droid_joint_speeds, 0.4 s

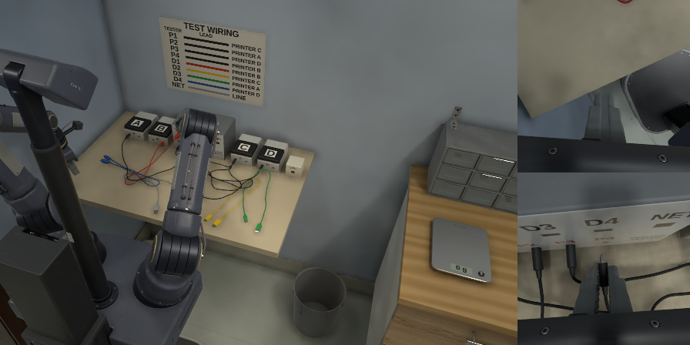R joints -22 60 -1 73 -45 38 51, 642 -9 40, 43 0 -91, 0 -100 0, 10. L joints 25 -7 5 128 -13 44 -43, 317 308 135, 18 -10 -98, -50 -87 0, 0. Torso joints 516. Base. Camera -548 -595 1116, 72 21 -66, 31 -95 3

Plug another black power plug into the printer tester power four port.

[0.00, 0.01, 0.00, -0.01, 0.00, 0.00, 0.00, 1.00, 0.00, 0.00, 0.00, 0.00, 0.00, 0.00, 0.00, 1.00, 0.000, 0.000, 0.000, 0.000]
